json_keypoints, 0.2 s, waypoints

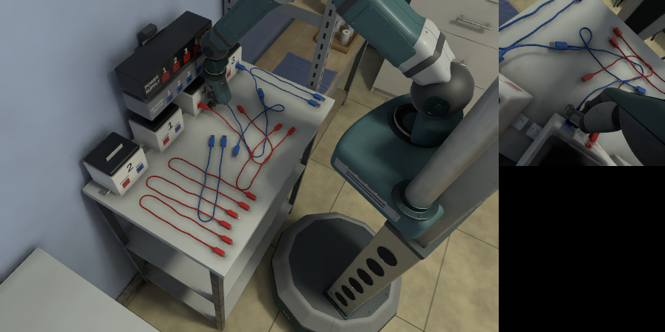R 586 232 35, 62 19 -76, -74 -21 -64, 0, tips 50 57 110, 21 46 119, 5 40 64. Base. Camera -109 656 841, 42 -38 -82, -61 -79 5
{"arm": {"points": [511.9, 209.8, 126.8, 593.4, 234.1, 41.6, 578.7, 230.0, 28.7], "thumb": [49.8, 57.0, 110.5], "index": [20.9, 46.0, 118.7], "middle": [5.4, 40.1, 64.0]}, "base": [0.0, 0.0, 0.000]}

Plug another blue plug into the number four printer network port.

{"arm": {"points": [514.3, 210.0, 125.2, 596.2, 235.2, 40.6, 581.7, 231.0, 27.6], "thumb": [40.3, 54.1, 115.0], "index": [21.1, 42.6, 117.4], "middle": [5.4, 40.3, 64.4]}, "base": [0.2, 0.0, -0.001]}
